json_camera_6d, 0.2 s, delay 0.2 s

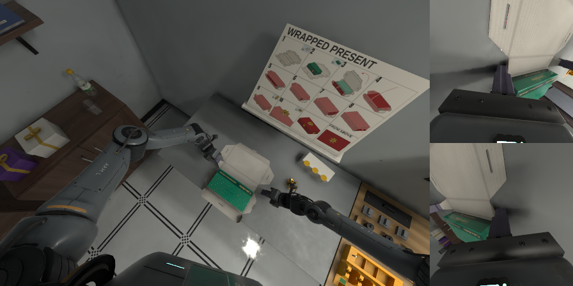R 271 276 827, -44 3 89, 69 65 32, 0. L 22 112 894, 44 61 66, 68 25 -69, 0. Base. Camera 891, 0 -38 -93
{"right": {"position": [0.271, 0.276, 0.827], "rotation": [0.574, -0.756, 0.313, 0.687, 0.653, 0.318], "gripper": 0.000}, "left": {"position": [0.022, 0.112, 0.894], "rotation": [0.581, -0.753, 0.309, 0.684, 0.246, -0.686], "gripper": 0.000}, "base": [0.000, 0.000, 0.000]}

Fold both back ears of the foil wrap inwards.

{"right": {"position": [0.234, 0.248, 0.834], "rotation": [0.575, -0.755, 0.314, 0.771, 0.629, 0.101], "gripper": 0.000}, "left": {"position": [0.060, 0.133, 0.880], "rotation": [0.581, -0.752, 0.310, 0.769, 0.382, -0.513], "gripper": 0.000}, "base": [0.000, 0.000, 0.000]}
